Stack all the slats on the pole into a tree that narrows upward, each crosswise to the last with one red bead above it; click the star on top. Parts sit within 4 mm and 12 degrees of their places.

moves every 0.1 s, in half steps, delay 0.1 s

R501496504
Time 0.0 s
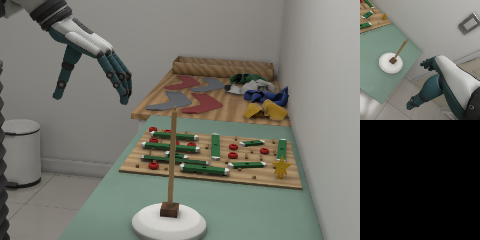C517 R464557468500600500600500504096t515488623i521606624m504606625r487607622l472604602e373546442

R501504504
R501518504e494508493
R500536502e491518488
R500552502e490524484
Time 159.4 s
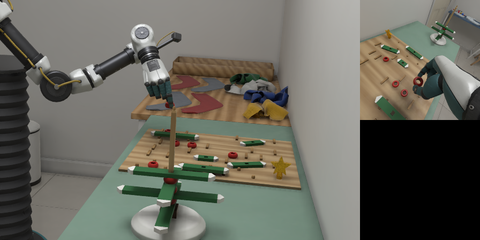C517 R500594619533594505515500401013t515527624i515566626m507545563r490543556l478542551e410588631

R552402457500494498500
R552402457500494498500
R550402460500494500500
R549404462500494500500
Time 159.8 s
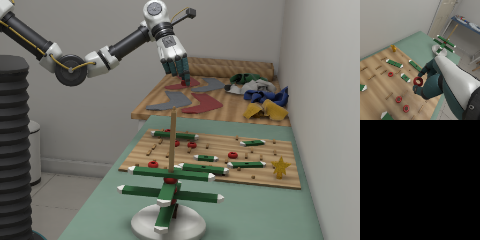C517 R511574611533594507520500402013t515527624i515566626m507545563r490543556l478542551e423575627

R547408464500494498500
R533432472t501511497i502489497
R518454481500498498500t501513496i502487496
R506476492
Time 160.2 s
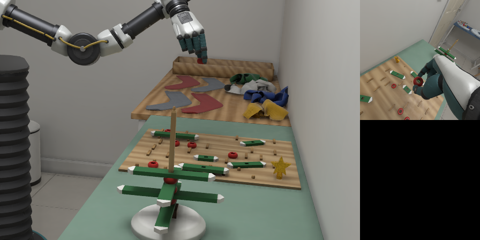C517 R521557603533594508523500403013t515527624i515566626m507545563r490543556l478542551e432558626

R502488500
Rt501510498i502490498
Rt500507498i501493498
hold
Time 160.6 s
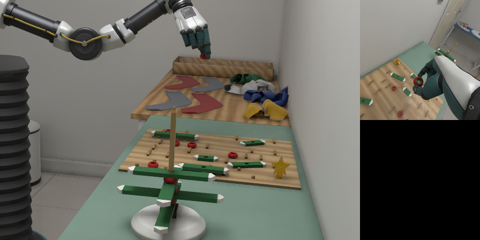C517 R522555602533594508524500403013t515527624i515566625m507545563r490543556l478542551e433556626

Rt501508499m500500501r500500501l501500501 B500498498
B499491490
B498481479
B497471468
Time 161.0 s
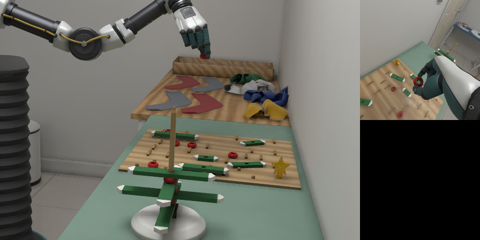C517 R522555600534594508523500403013t515527624i515566625m507545563r490543556l478542551e433556624

B497462460
B496455453
B495451447
B494451445
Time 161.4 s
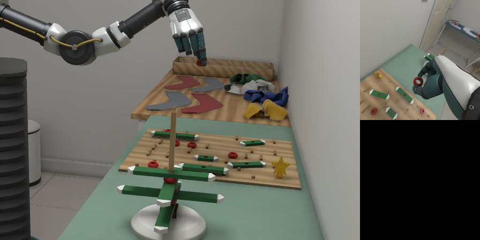C517 R517555565534594504512500401013t515527625i515566625m507545564r490543557l478542552e432556598

B494451446
B494454450
B495459455
B496466462
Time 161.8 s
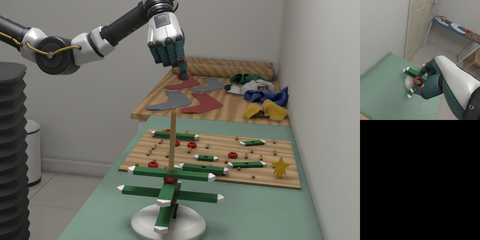C517 R504555517535594499497500400013t515527625i515566625m507545564r490543557l478542552e425556564

B498474472
B499484483
hold
hold
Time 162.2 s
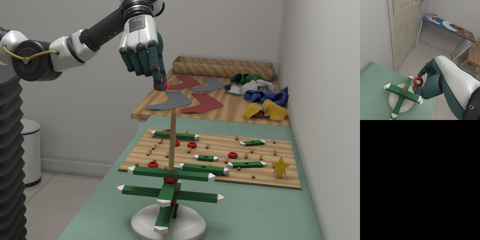C517 R494555493534594496489500401013t515527625i515566625m507545564r490543557l478542552e420556546

hold
hold
hold
hold
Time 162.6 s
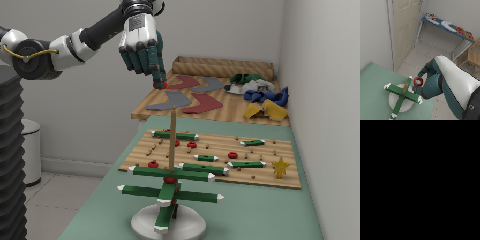C517 R494555493534594496488500401013t515527625i515566625m507545564r490543557l478542552e420556546

hold
hold
hold
hold
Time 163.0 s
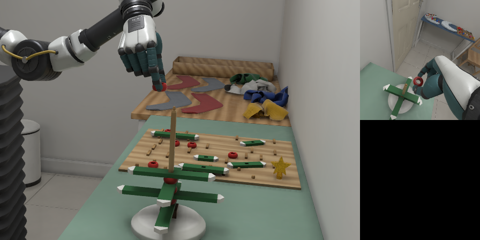C517 R494555492534594496488500401013t515527625i515566625m507545564r490543557l478542552e419556546

R511502504
R526508504
R534518506
R532524505
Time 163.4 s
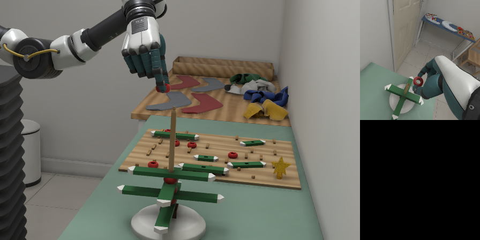C517 R497556492534594496488500401013t515527625i515566625m507545564r490543557l478542552e421554547

R519528504
R507526503
R496524501
R496522501
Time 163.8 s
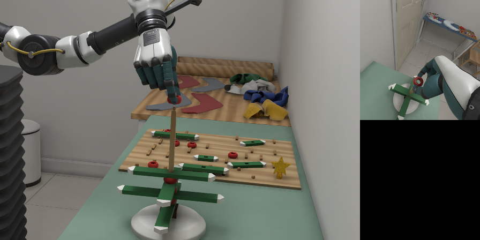C517 R502562493534594496488500401013t515527625i515566625m507545564r490543557l478542552e422553549

R497522503
R499530502
R499548502
R497570503
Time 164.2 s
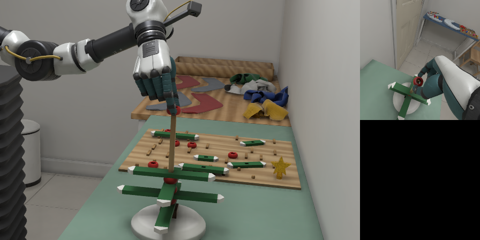C517 R502568493534594496488500401013t515527625i515566625m507545564r490543557l478542552e420557549

R497584503
R497588503
R497586503t499508498
R497576503
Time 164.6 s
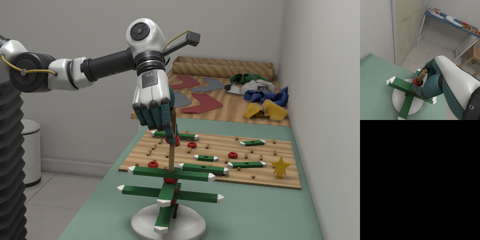C517 R501585493534594496488500401013t515527625i515566625m507545564r490543557l478542552e416565549

R499556502
R498534500t500508498i501491498
R496512501t501509498i502490498
Rm500500499r499500499
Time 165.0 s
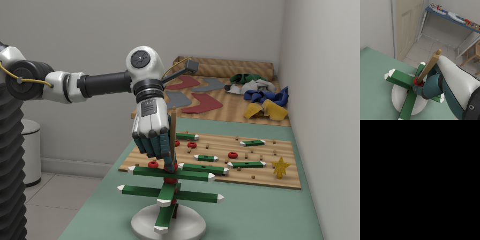C517 R502598493534594496488500401013t514528624i515567625m507545564r490543557l478542552e414569549

R497496503l500500499
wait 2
Rt500505499i500495499
Rt500499500i500499500l500500501
Rt500498500i500502500
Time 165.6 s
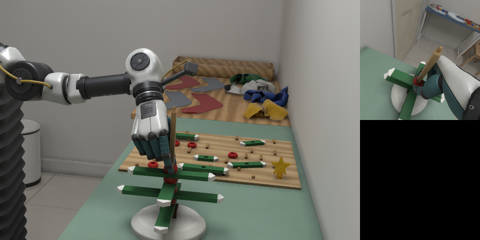C517 R501598493534594496488500401013t515527624i516566625m507545563r489543556l478542551e414569549

Rt500496500i500504500
Rt500493500i500506500m500499503r500499502l501500501
Rt500495500m500499506r500499504l501497503
Rm499500507r501497505l501499503
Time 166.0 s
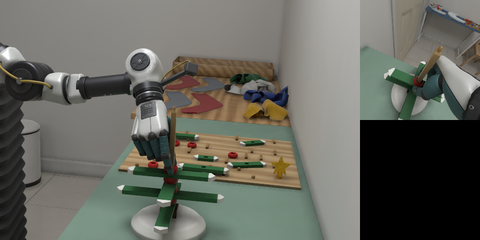C517 R501599493534594496488500401019t515523625i515571626m507544563r489542556l478542552e414569549

Rm499500506r500499506l501498504
Rm500500505r500500504l501500505
Rm500500502r500501503
Rm500500502r500500502l500500502
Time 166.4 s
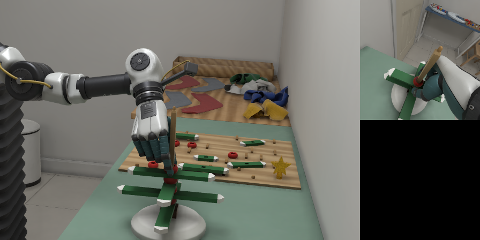C517 R501598493534594496488500401023t514520625i515574626m506544571r490540563l479539557e414569549

Rm500500502r500500502l500500501
R494488501
R490476502r500500501
R476462503
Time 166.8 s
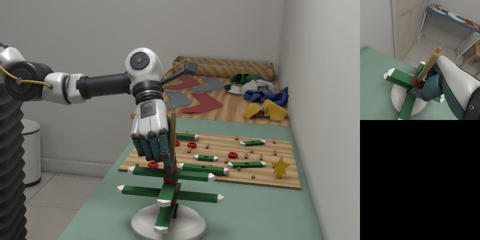C517 R501598493534594496488500401023t514520625i515574626m506543574r490541565l478539559e414570549

R456452506
R447456512
R454470521500502502500
R467492534500508502500
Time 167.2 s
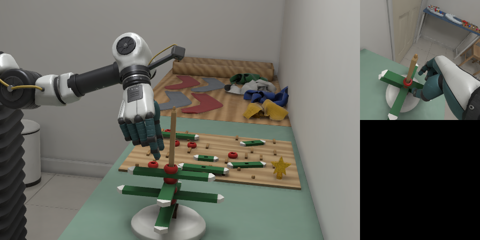C517 R493590494535594496488500401023t515520625i515574626m506544574r490541566l478539559e409574547

R484516553500514500500
R494538573500520500500
R498552589500524502500
R497558595500526502500
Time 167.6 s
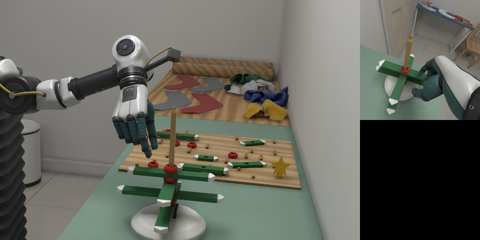C517 R490595506533594492477500403023t515520625i515574626m506544574r490541566l478539559e407579553

R498558597500528500500
R497556593500528500500
R497550585500524500500
R497540568500520500500
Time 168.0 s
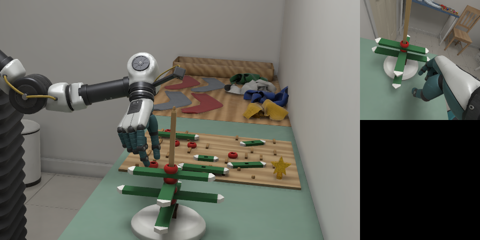C517 R490607524531594486459500409023t515520625i515574626m506544574r490541566l478539559e409582568

R499528548500514500500
R498512527
hold
R497498505
